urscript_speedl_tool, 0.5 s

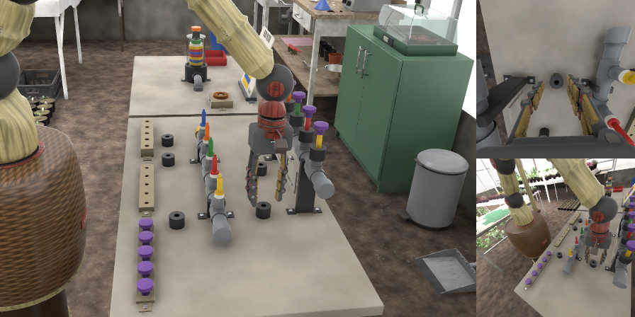R 91 634 1047, 0 100 0, -97 0 -24, 52. Camera 697, 2 46 89, 100 -4 0

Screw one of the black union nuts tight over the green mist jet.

speedl(in_tool([-0.001, 0.003, 0.014, 0.00, 0.00, 0.00]), a=5)
rq_move(154)
